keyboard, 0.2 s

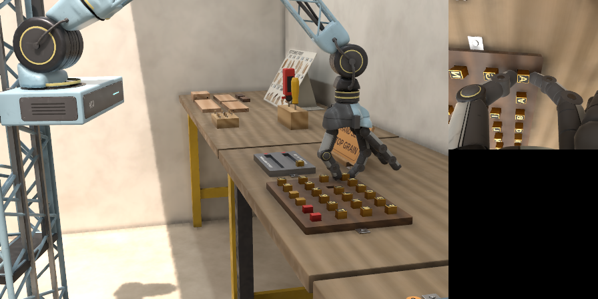R 295 378 1310, -1 100 0, 98 1 19, 17, tips 0 -21 176, 30 124 157, 0 19 178, -30 124 158. Camera 402, -1 23 97, 100 3 0

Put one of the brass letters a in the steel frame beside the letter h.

> a2 r14 w2 x16 thumb 0 3 -1 index 0 -4 3 middle 0 -5 -2 ring 0 -4 3
